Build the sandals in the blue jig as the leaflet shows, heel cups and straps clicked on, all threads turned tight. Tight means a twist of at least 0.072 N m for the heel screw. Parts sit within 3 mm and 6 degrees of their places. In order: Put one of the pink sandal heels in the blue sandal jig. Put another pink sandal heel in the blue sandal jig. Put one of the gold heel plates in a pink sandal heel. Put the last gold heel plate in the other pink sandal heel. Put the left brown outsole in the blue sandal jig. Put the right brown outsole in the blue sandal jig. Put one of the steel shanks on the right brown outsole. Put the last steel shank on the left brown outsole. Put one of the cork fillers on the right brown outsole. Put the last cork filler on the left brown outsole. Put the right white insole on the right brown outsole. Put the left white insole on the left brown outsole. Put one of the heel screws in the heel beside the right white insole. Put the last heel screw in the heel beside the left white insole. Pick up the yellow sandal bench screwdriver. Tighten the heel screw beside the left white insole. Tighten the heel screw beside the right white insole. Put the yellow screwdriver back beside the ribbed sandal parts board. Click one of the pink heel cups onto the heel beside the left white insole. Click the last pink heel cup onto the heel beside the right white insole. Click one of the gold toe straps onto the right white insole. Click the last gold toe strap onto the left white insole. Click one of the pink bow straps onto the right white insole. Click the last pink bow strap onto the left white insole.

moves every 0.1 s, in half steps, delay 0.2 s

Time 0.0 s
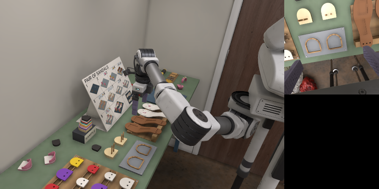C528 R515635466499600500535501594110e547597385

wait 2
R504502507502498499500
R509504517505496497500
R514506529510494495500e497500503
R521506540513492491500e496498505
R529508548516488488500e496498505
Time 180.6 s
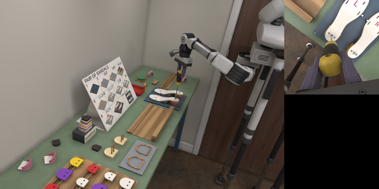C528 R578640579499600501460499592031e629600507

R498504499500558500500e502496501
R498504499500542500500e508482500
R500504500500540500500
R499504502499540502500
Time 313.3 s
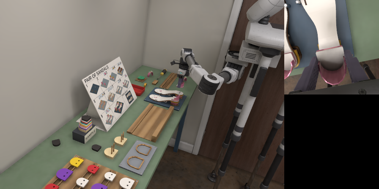C528 R587671607499600500540500592045e602624519

R500516500
R498508499
hold
hold
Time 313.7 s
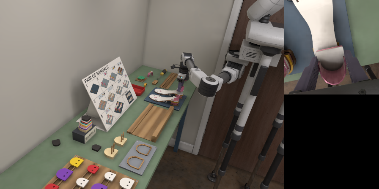C528 R588677608499600501541500591045e603626519

hold
R501500496
R500500492501500498500
R499500489
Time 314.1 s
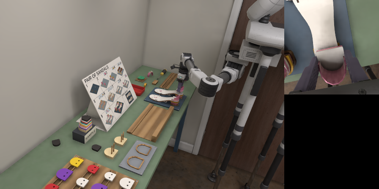C528 R588678608499600501541500591045e603626519

R499500489
hold
hold
hold
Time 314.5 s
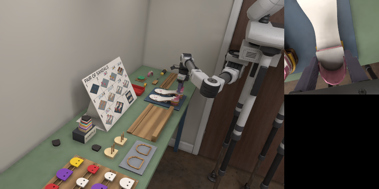C528 R588678605499600501541499591045e605627517

R501504498500498500500
R501508498
R500510500
R500510500
hold
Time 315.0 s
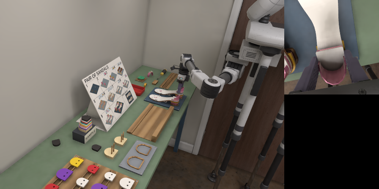C528 R588678605499600501540499592045e605627517

hold
hold
R499502502499500502500
R499506502
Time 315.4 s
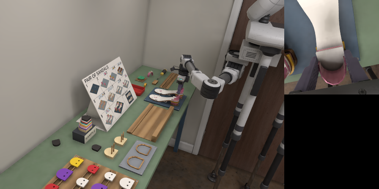C528 R588680605499600501540499592045e605628517

R499508502
R500510500
R500512500
R500514500
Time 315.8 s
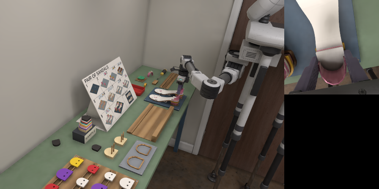C528 R588681605499600500540500592045e605628517

R500518500
R500524500498500499500
R500528500
R500530500
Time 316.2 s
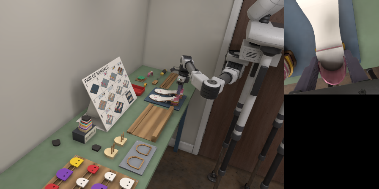C528 R588681605498600501540500592045e605629517

R500534500
R500538500
R498502501498500499500
R500502500
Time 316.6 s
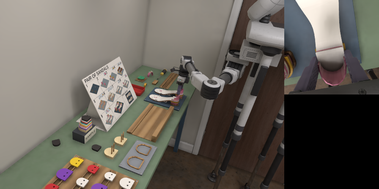C528 R588682605498600501540500592045e605629517

R500504500
hold
hold
hold
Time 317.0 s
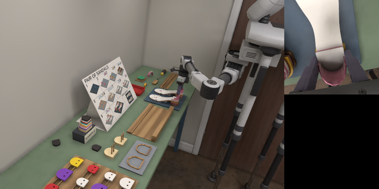C528 R588682605497600500540501592045e605629517

R502498501499500498500
R502492501
hold
hold
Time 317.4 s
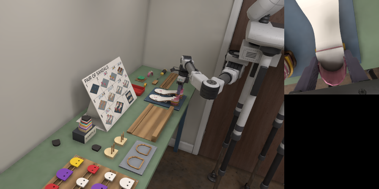C528 R588681605498600500540501592045e605629517

hold
R500502500502500501500
R500506500504500501500
hold
hold
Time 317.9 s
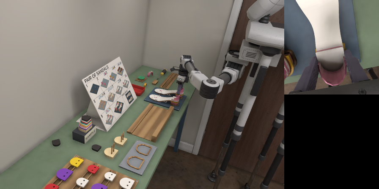C528 R588681605498600500540501592045e605629517

hold
R502502501500500500510
R502502501500500500509
hold
R500500500
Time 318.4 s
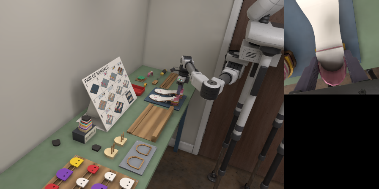C528 R588682605498600501540500592045e605630517

R500494500
R500484500
R498466501
R493444502
